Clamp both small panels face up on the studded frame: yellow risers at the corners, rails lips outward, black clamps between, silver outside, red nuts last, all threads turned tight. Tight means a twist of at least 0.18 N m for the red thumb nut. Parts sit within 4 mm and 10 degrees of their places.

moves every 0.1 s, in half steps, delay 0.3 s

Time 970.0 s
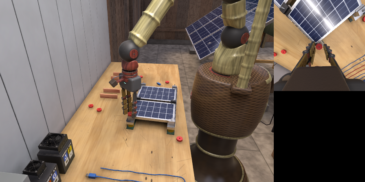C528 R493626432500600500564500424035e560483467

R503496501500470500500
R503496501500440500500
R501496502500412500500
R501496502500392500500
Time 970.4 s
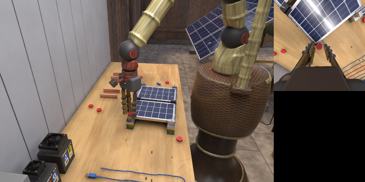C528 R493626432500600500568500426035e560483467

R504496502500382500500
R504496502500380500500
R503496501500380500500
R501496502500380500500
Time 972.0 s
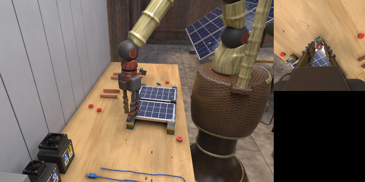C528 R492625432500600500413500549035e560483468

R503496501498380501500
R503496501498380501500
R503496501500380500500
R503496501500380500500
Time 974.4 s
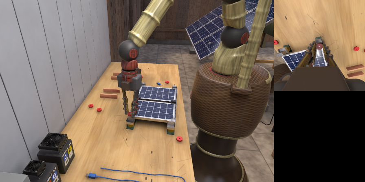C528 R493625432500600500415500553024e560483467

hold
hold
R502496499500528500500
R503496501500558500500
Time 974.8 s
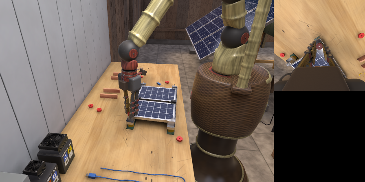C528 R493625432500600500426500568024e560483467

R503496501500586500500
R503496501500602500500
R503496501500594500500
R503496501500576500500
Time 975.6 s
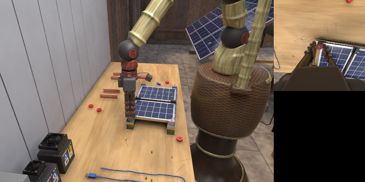C528 R493625432500600500504500600024e560483468

hold
R503496501500504500516
hold
hold
hold
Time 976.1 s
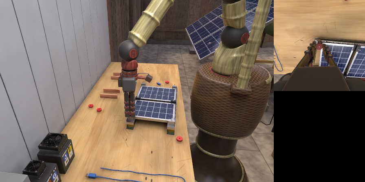C528 R493625432500600500506500600024e560483468

hold
hold
hold
hold
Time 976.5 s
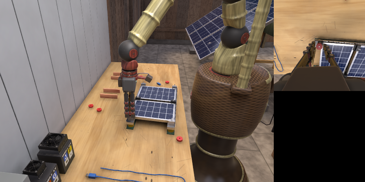C528 R493625432500600500507500600034e560483468

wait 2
R506480499500498500500
R515464494500490500503
R543460482498466501500
R575472470500442500500
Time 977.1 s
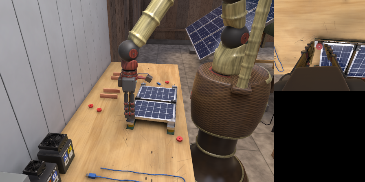C528 R493625432500600500508500600040e561483468

R592486460500426500500
R598496454500418500500
R601504455500414500500
R603506454500414500500
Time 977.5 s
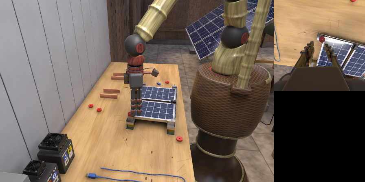C528 R504619427500600500477500597043e570477467

R603506454499414498500
R601506455499414498500
R597510460501420497500
R584516465499430498500
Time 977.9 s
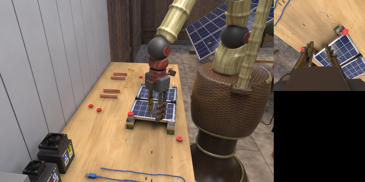C528 R525620417499600500424499565043e581473463

R555524475499454498500
R528530488499478498500
R510520497499492498500
hold
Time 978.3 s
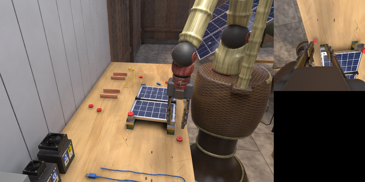C528 R543624408499600500401499515043e587474458

R501496502
hold
R503500501
R503510501
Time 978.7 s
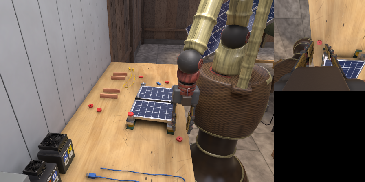C528 R545627407500600500400500509043e586475457

R503524501
R501540502
R501548502
R501544502
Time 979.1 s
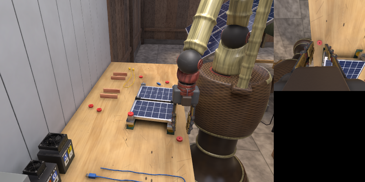C528 R545629408500600500400500510043e585477455

R503532501498500501471
R503516501
R504506502
hold
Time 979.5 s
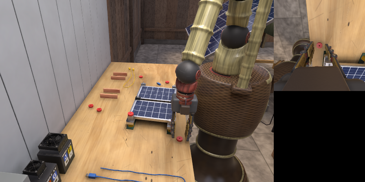C528 R545638408501600500400501510043e582481452

hold
hold
hold
hold
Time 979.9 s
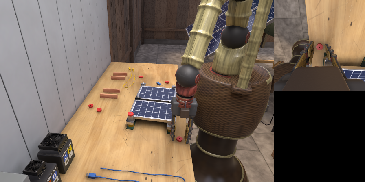C528 R545641408500600499400500510037e581483451

hold
R501480502
R501460502
R503430501
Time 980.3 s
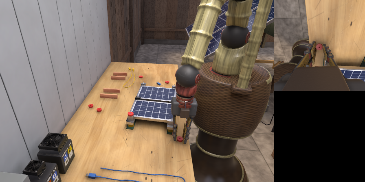C528 R545641408500600500400500510025e581483451

R504412502503496501500
R499412505501478502500
R497430511502456499500
R493458516502438499500
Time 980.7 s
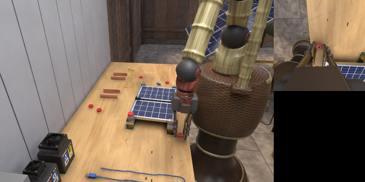C528 R545634408500600499400500510024e584478454

R492482518502426499500
R493496520500420500500
R493498520500418500500
R494500522500418500500
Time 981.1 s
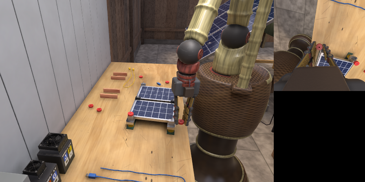C528 R544619410500600500403500474024e589470462

R494498522501418502500
R494498522499418503500
R493500520500418500500
R493500520500420500500
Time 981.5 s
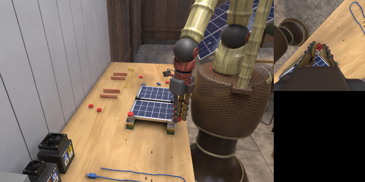C528 R542620414501600500430500429024e588470463

R493500520500420500500
R494498522501418502500
R496498521501420502500
R496498516500434500500
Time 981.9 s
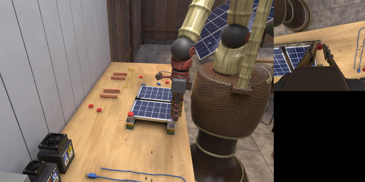C528 R540620419500600500490500401024e587470466

R496498514500450500500
R500498507500472500500
hold
hold
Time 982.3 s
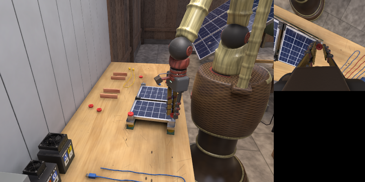C528 R539621422500600500542500409024e587470467

hold
R501506502
R501514502
R501518502
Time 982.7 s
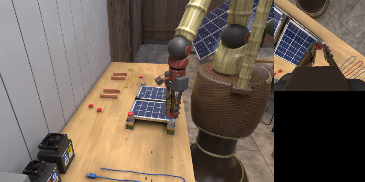C528 R539621423500600500549500413024e587470467

R501514502
hold
hold
hold
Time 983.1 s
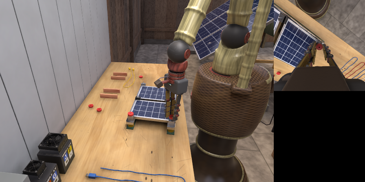C528 R538624423500600500549500413024e585471466

hold
R503500501
R503504501500504500500
R503504501500528500500
R503500501498560501500e499510498
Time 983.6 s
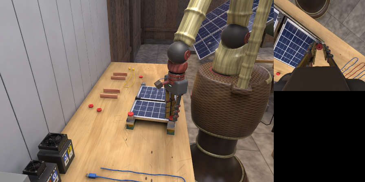C528 R538625423500600500549500413024e585472466

R503500501500590500500
R503500501500610500500
R503502501500618500500
R503502501500620500500
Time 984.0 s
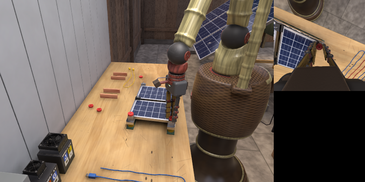C528 R538625423500600500511500401024e585472466

R503502501500620500500
R503502501500620500500
R503502501500622500500
R501502502500622500500
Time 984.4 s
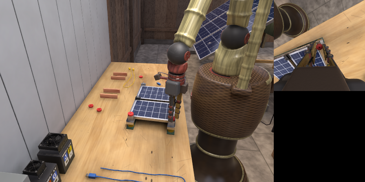C528 R538625423500600500431500427024e585473465

R501502502500620500500
R503502501500620500500
R503502501500620500500
R503502501500620500500
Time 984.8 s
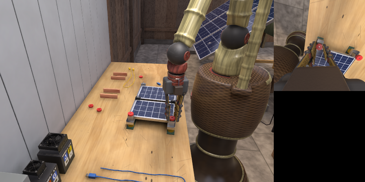C528 R538625423500600500400500496024e585473465

R503502501500622500500
R503502501500622500500
R503502501500620500500
R503502501500620500500
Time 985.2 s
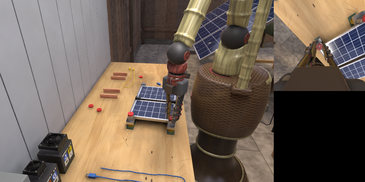C528 R538625423500600500442500582024e584473465

R503502501500622500500
R503502501500622500500
R503502501500620500500
R503502501500620500500
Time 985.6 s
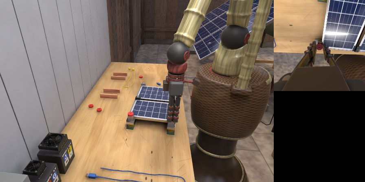C528 R538625423500600500516500599024e584472465

R503502501500620500500
R503502501500622500500
R503502501500622500500
R503502501500618500510
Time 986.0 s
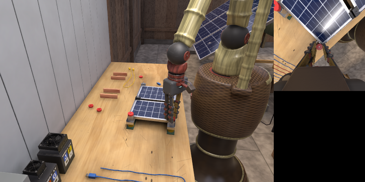C528 R538625423500600500586500551024e584472465

R503502501500600500500
R503502501500578500500
R503502501500546500500
hold
